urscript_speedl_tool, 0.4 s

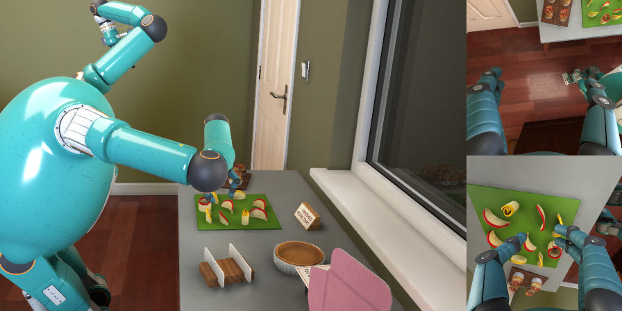R -17 535 1278, 7 98 17, -95 11 -28, 44, tips 0 -37 146, 12 24 147, -12 24 147. L -410 218 1753, 37 93 -1, -3 0 -100, 126, tips 0 75 145, 12 -74 147, -12 -74 147. Base. Camera 634, 1 30 95, 100 -5 0

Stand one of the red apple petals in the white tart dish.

speedl(in_tool([0.002, -0.010, 0.060, -0.21, -0.03, -0.16]), a=5) # right
rq_move(221) # right
set_thumb([0.000, 0.029, 0.000]) # right
set_index([0.000, -0.007, 0.000]) # right
set_middle([0.000, -0.007, 0.000]) # right
speedl(in_tool([0.000, 0.000, 0.000, 0.00, 0.00, 0.00]), a=5) # left
rq_move(0) # left
set_thumb([0.000, 0.000, 0.000]) # left
set_index([0.000, 0.000, 0.000]) # left
set_middle([0.000, 0.000, 0.000]) # left
set_base([0.000, 0.000, 0.000])
